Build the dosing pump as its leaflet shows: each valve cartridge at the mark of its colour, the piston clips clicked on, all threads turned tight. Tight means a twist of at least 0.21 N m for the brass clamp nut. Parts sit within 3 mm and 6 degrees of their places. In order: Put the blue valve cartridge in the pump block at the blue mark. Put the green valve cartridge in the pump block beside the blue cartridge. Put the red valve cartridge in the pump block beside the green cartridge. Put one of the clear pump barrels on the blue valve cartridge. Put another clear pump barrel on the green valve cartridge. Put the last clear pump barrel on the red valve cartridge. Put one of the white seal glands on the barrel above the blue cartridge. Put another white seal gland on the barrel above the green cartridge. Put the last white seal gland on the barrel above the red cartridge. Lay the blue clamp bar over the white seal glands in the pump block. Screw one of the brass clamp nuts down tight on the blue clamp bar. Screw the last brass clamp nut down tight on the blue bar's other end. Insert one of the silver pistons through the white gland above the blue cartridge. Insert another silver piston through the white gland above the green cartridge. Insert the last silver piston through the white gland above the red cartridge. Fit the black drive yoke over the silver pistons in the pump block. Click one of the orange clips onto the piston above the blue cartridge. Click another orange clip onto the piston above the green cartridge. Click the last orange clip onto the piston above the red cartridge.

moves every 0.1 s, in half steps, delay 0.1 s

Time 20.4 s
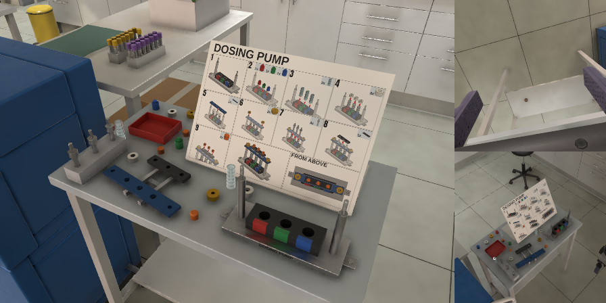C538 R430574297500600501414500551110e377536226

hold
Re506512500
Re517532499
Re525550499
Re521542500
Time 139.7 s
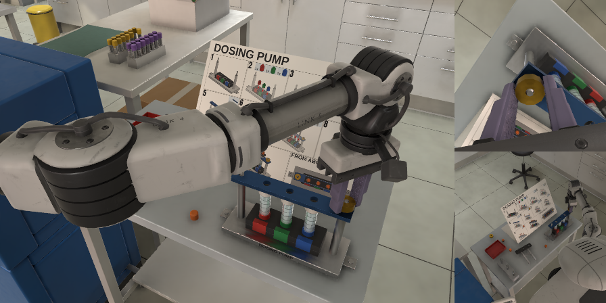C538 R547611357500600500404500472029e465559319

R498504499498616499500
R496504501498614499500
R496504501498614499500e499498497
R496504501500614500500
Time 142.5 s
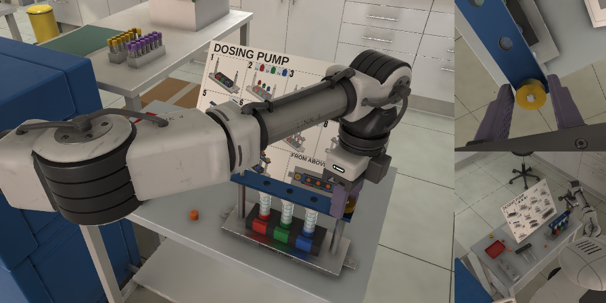C538 R547612358500600500563500577037e465559319

R501500498501392503500
R500502500501392503500e500500500
R499500502502392501500
R500498500502390501500
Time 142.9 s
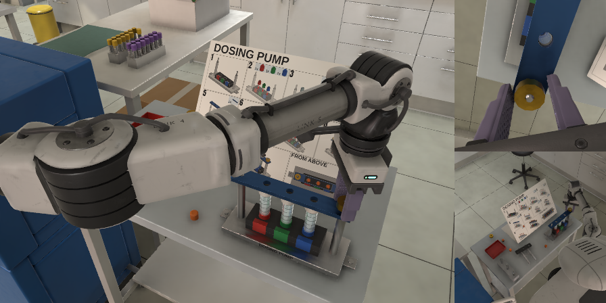C538 R547613358499600500481500598037e465559319

R500500500499390502500e500500500
R500500500499392502500
R500500500501392503500
R500500500501390503500e500502500
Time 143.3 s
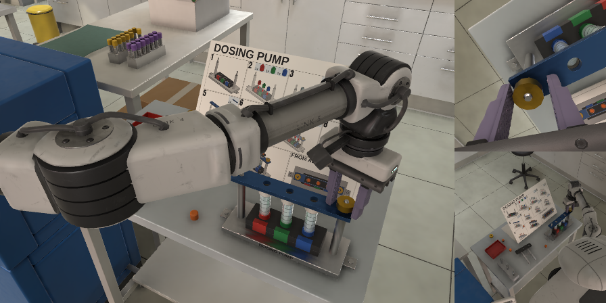C538 R547613358500600500424500565037e465559319

R500500500502390501500
R500500500502392501500
R501500498499392502500e500500500
R500500500499390502500
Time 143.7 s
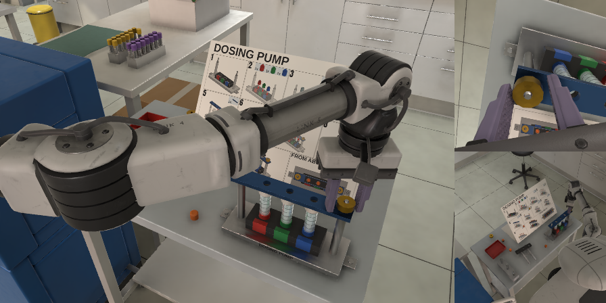C538 R547612357500600500401500483037e465560319

R499500502502390501500
R500500500502392501500e503498499
R500500500501392503500
R500500500501392503500
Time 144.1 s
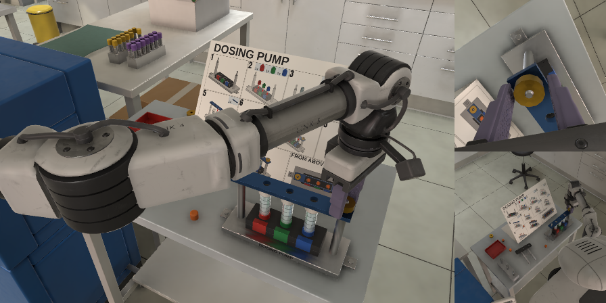C538 R547612357500600500441500419037e465560319

R500502500502396501483
R500500500500428500500e501498498
R500500500500464500500
R502498501500488500500
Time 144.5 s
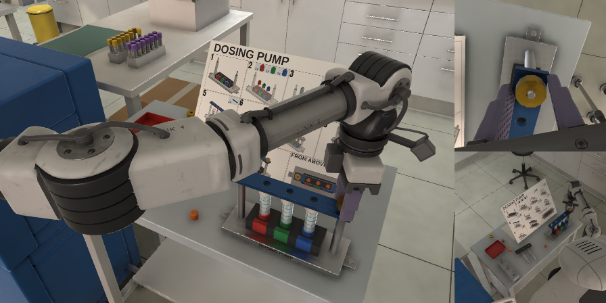C538 R547613357500600500496500400037e465561319

R501500503
hold
hold
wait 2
R501500503500544500500
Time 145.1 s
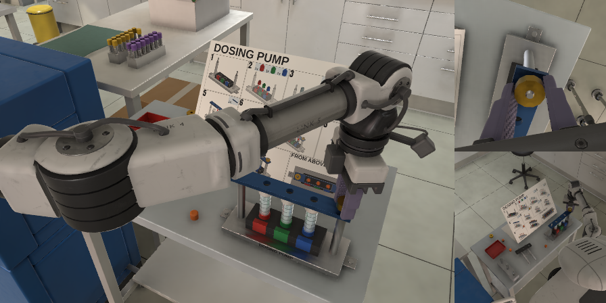C538 R547612357500600500501500400029e465560319

R501500503501590498500e500496500
R501500503499612497500
R501500503499614497500
R500500500499614497500e501498498
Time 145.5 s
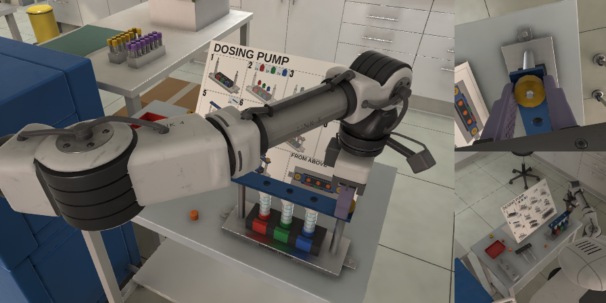C538 R547612357500600500445500416029e465560319

R500500500499614497500
R500500500498614499500
R498500499498614499500e500496500
R498500499499614497500
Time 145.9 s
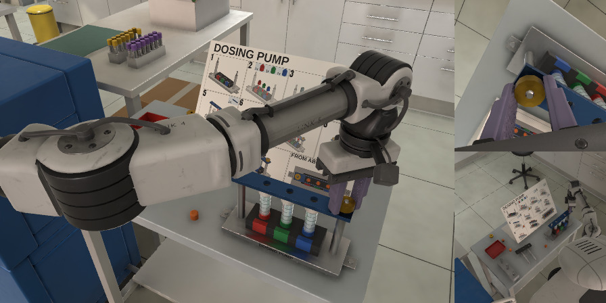C538 R547613358500600500400500492029e465560319

R496500499498614499500
R496500499498614499500e500496500
R496500499498614499500
R494500498498614499500
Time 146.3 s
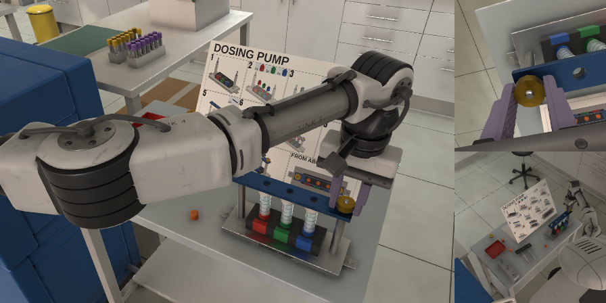C538 R547613358500600500426500567029e465559319

R494498498498612499500e499496496
R494498500498612499500
R494498500498614499500
R494498500498614499500e499494497
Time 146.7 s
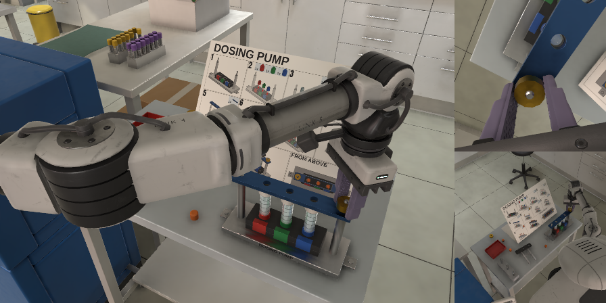C538 R548613357500600500497500600029e465559319

R493498502498612499500
R493498502498612499500
R493498502500614500500e502496501
R492498504500614500500
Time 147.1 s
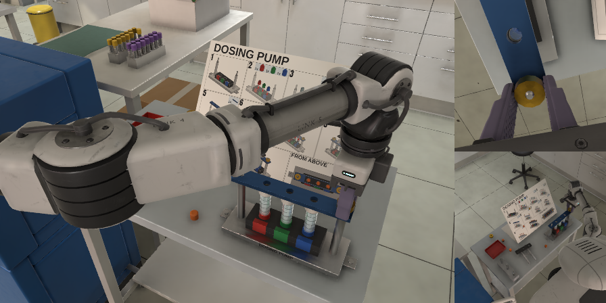C538 R547613357501600500562500578029e465559319

R494498505500612500500
R494498505500612500500e501494503
R494498505500612500500
R496498505501614498500
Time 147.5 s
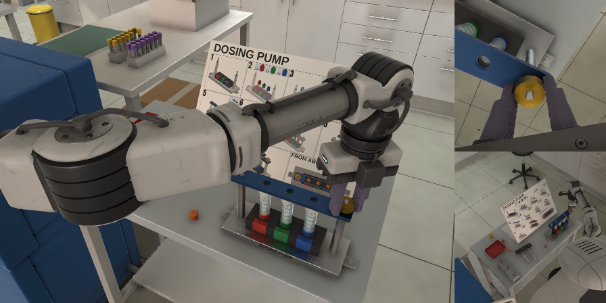C538 R547613357500600500600500509029e465558319

R496498505499598497510e500492500
R498498506500524500508
R498498506502442501500
R498498506502396501500
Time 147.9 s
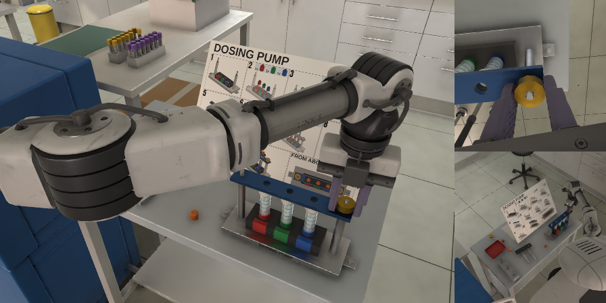C538 R547613357500600500597500477030e465558319

R498498506501386503500e500500500
R498500499501386503500
R500500500501388503500
R501502498501388503500e500502500
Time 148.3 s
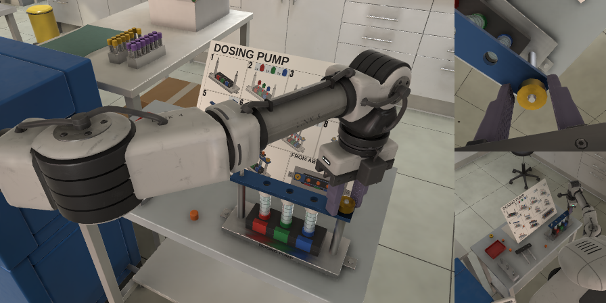C538 R547612358500600500584500555037e465558319

R500500500501388503500
R500500500499388502500
R500500500502388501500
R500500500501388503500e500500500
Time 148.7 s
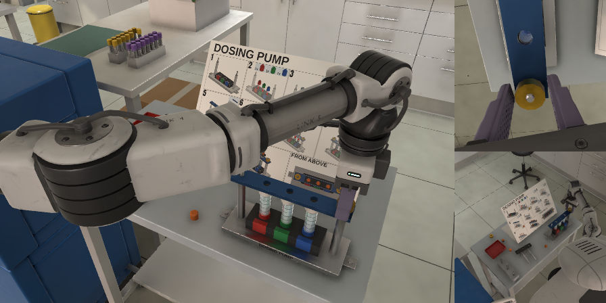C538 R547613358500600500519500598037e465559319

R500498500501388503500
R500498500499388502500
R500500500502388501500e501500498
R500502500502388501500
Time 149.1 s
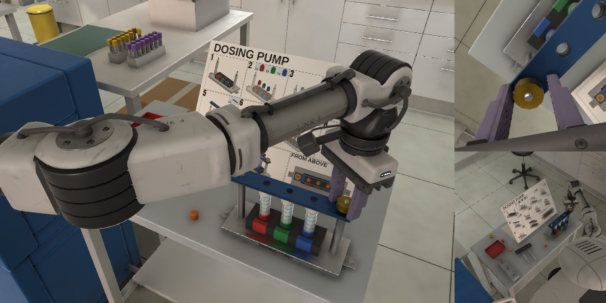C538 R547612358500600500452500588037e465560319

R500500500501388503500
R500500500499388502500e501500503
R500500500500388500500
R500500500502388501500
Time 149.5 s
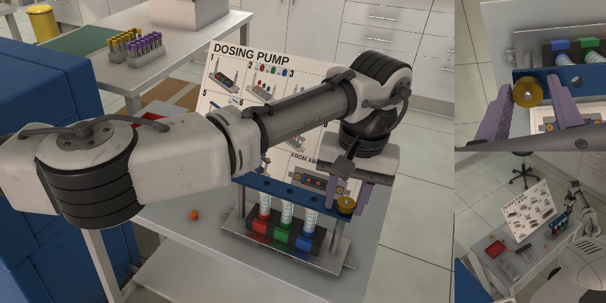C538 R547612358500600500401500517037e465560319

R500500500501388503500e499498502
R500500500501388503500
R500500500499388502500
R500500500501388503500
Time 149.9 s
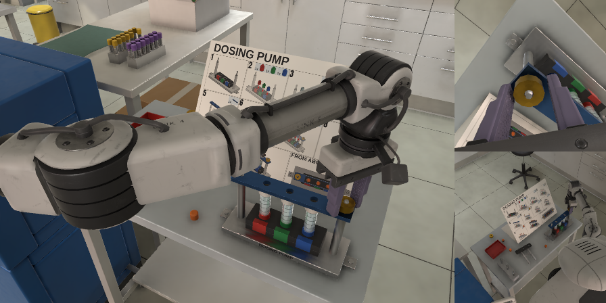C538 R547612358500600500414500449037e465560319

R502500501502388501500e501498498
R500500500502388501500
R500500500500394500483
R500502500499426502500
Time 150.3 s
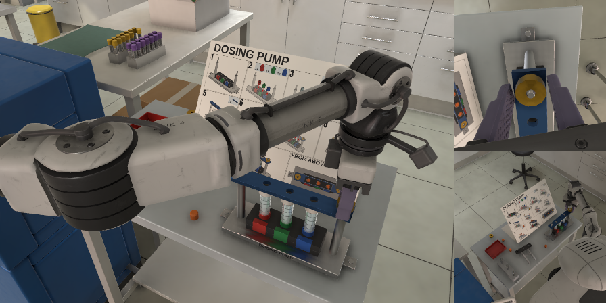C538 R547612357500600500484500401037e465560319

R500500500500462500500
R500500500500488500500
hold
hold
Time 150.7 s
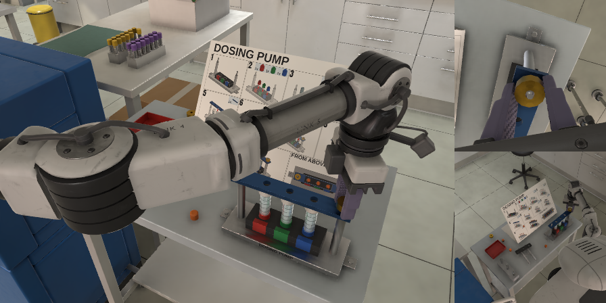C538 R547613357500600500501500400028e465561319

hold
hold
R499500502500544500500e499492502
R499500502501590498500
R499500502499612497500
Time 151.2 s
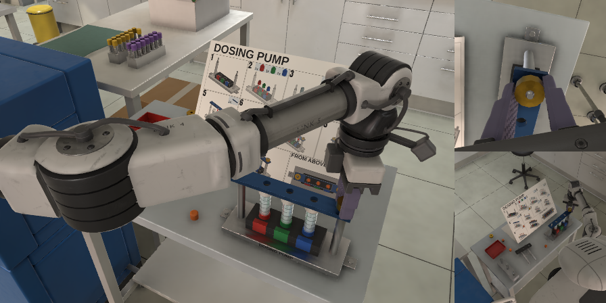C538 R547613357500600500472500404028e465560319

R499500502498614499500e501498503
R500500500498614499500
R500500500498614499500
R500500500499612497500e500494500
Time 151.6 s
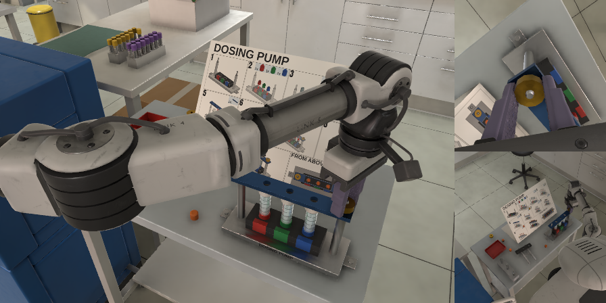C538 R547613358500600500416500445028e465560319

R498500499499614497500
R498498499498614499500
R496498499498614499500
R496498499498612499500e499494497
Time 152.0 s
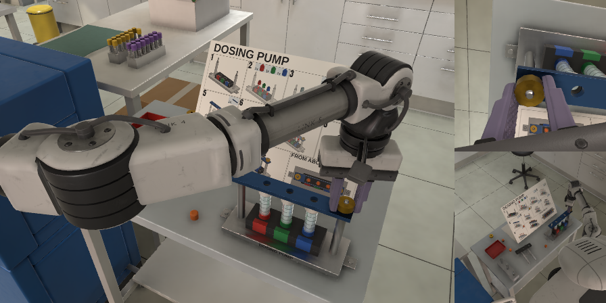C538 R547613358500600500403500523028e465560319

R496498499498612499500
R494498498498614499500
R494498498498614499500e499496496
R494498500498614499500
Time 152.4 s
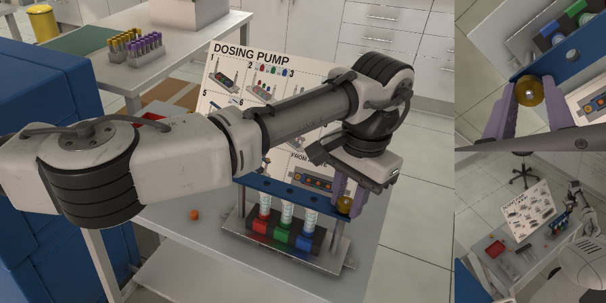C538 R548613357500600501458500591028e465559319

R494498500498614499500
R494498500498614499500e499494497
R493498502498612499500
R493498502498612499500
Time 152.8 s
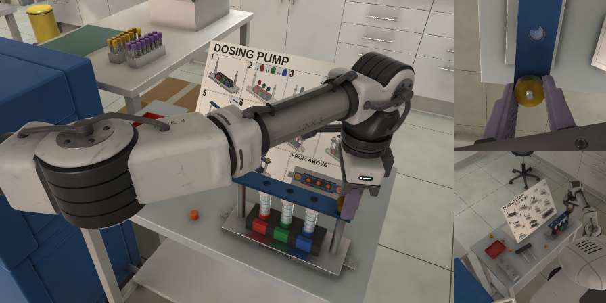C538 R548613357501600500527499596028e465559319

R492498504498612499500e500496500
R492498504500614500500
R494498505500614500500e499492502
R494498505500612500500
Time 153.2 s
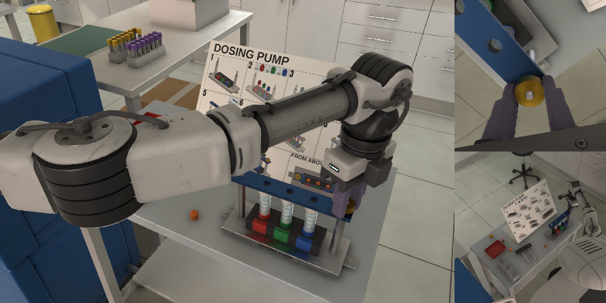C538 R547613357500600500588500547028e465558319

R494498505500612500500
R496498505499612497500e502494501
R496498505499598497510
R498498506500524500500
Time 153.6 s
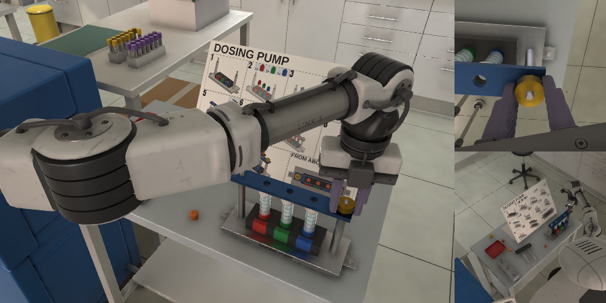C538 R547613357500600500596500470028e465558319

R498498506502442501500
R498498506502396501500e502498501
R498500499501388503500
R501498498501388503500
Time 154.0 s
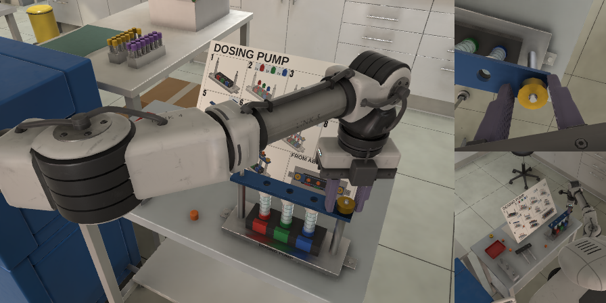C538 R547613358500600500600500508037e465558319

R500500500501388503500e500502500
R500500500502388501500
R500500500502388501500
R501500498501388503500e500502500
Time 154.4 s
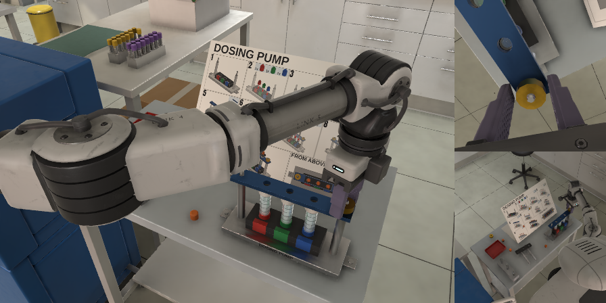C538 R547612358500600500564500577037e465558319

R500500500499388502500
R500500500499388502500
R500502500501388503500e500502500
R500500500501388503500
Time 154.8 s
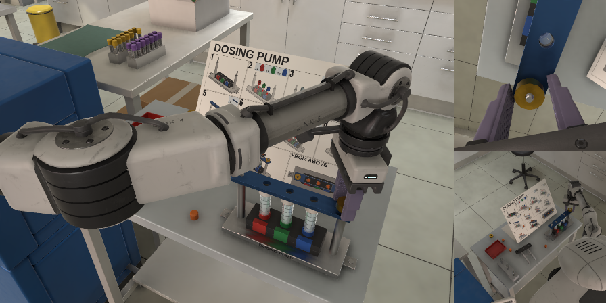C538 R547613357500600500489500599037e465559319

R500498500502388501500
R500500500502388501500e501500498
R500500500499388502500
R500500500499388502500
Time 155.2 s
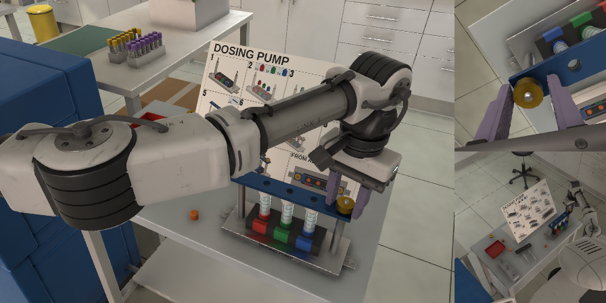C538 R547613357500600500416500554037e465559319

R499500502501388503500e500502500
R501500498502388501500
R501498498502388501500
R500500500501388503500e500500500
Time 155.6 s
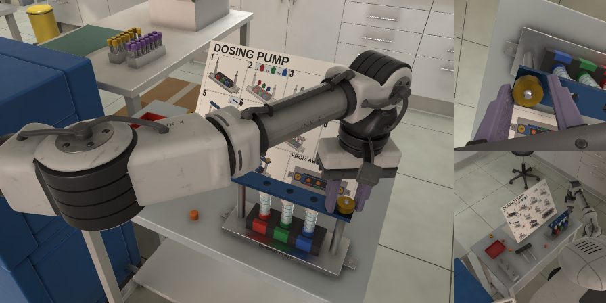C538 R547612357500600500403500477037e465560318

R501502503499388502500
R502500501500388500500
R500500500501388503500e501500498
R498500499501388503500
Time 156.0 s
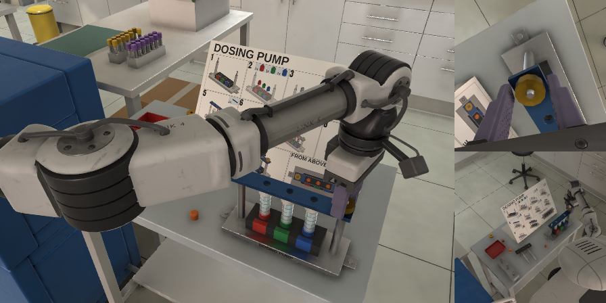C538 R547612358500600500440500420037e465560319

R500500500501394503483
R500500500502426501500
R500500500500462500500
hold
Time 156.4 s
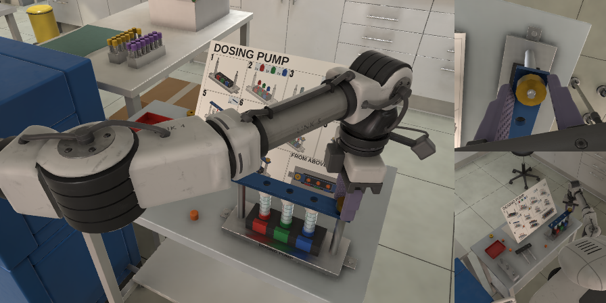C538 R547613357500600500500500400030e465561319

hold
hold
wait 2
R501500503500544500500e499492502
R501500503501590498500
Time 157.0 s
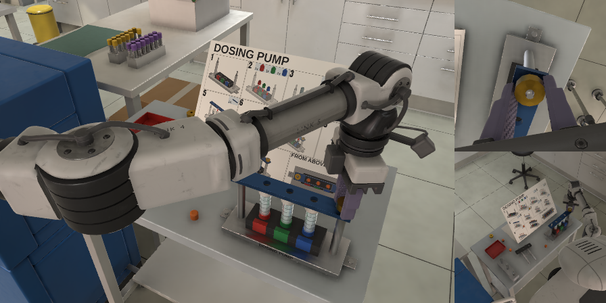C538 R547613357500600500501500400029e465561319

R501500503499612497500
R499500502499614497500e499496497
R500500500499614497500
R500500500498614499500
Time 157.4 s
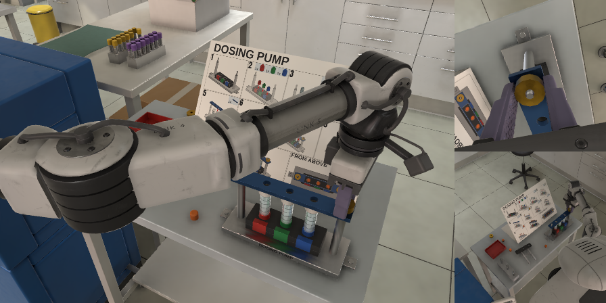C538 R547613358500600500429500430029e465560318

R500500500498612499500e501498503
R498500499498612499500
R498500499498614499500
R496500499498614499500e499496497
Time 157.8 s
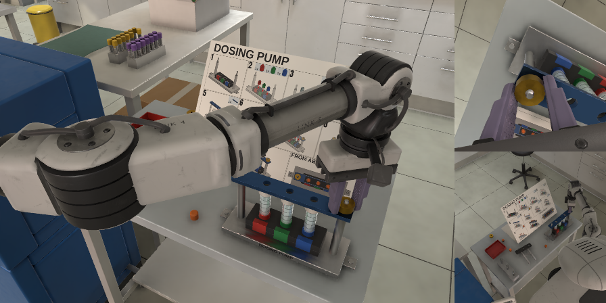C538 R547613358500600500400500492029e465560319

R496498499499614497500
R496498499498614499500
R494498498498614499500e499496497
R494498498498612499500
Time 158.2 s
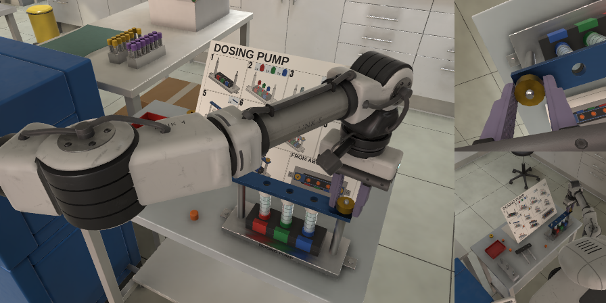C538 R547613358500600500433500574029e465560319

R494498500498612499500e499494497
R494498500498614499500
R494498500498614499500e497494497
R493498502500614500500
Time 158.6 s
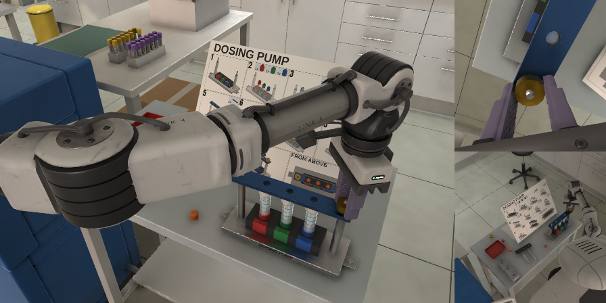C538 R548613357501600500497500600029e465559319

R493498502500612500500
R493498502500612500500e502494501
R495498503500612500500
R495498503500614500500
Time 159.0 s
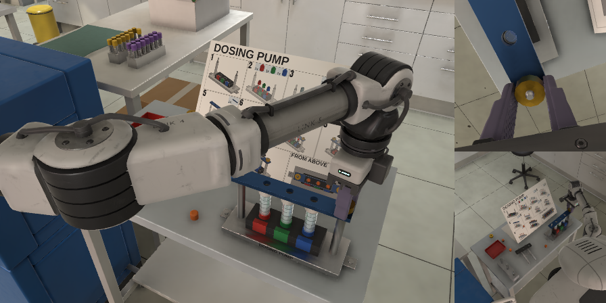C538 R547613357501600500570500572029e465559318

R495498503500614500500e500498500
R495498503498614499500
R497498503498612499500e499492502
R497498503500598500510
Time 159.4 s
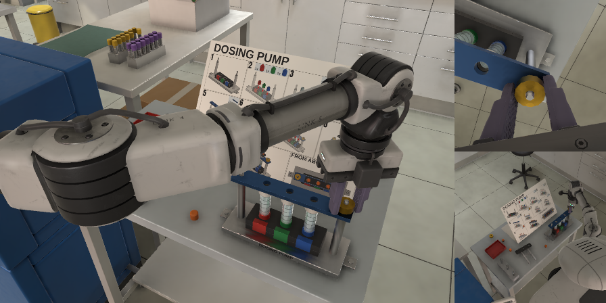C538 R547613357500600500599500489029e465558319

R497498503500526500508
R497498503500446500500
R499498502502400501500e499498497
R500500500501392503500
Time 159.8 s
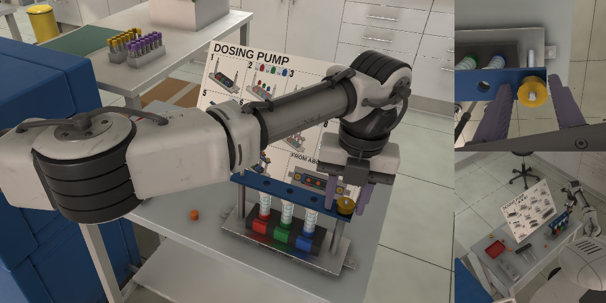C538 R547612358500600500597500477039e465558319

R500500500501392503500
R500502500501392503500e500502500
R500502500501392503500
R500500500500392500500
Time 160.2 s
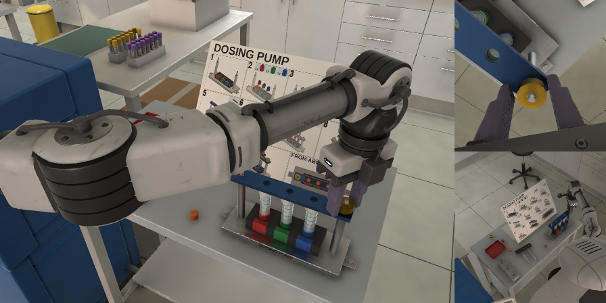C538 R547613358499600500586500552037e465558319

R500500500502392501500
R501500498501392503500e500498500
R500498500501392503500
R500498500499392502500
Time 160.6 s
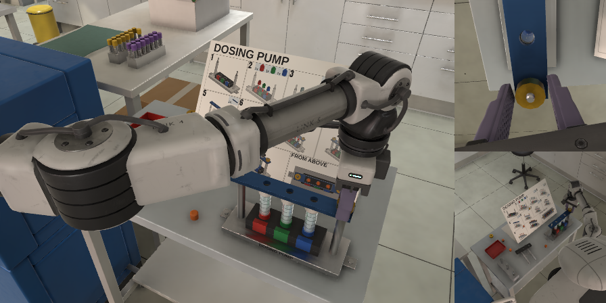C538 R547613357500600500516500599037e465559319

R500500500499392502500
R500500500501392503500e500498500
R500500500502392501500
R501500498502398501483
